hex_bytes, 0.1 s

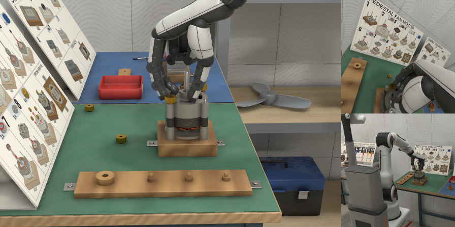R 20 323 879, 0 100 0, -91 0 42, 28, tips 22 42 177, 35 97 180, 8 87 176, -14 57 94, -31 56 84. Camera 450, 0 39 92, 100 0 0

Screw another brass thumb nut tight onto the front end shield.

82288D8048008007FFCF78008008008017F07FC800800800800800800800800800
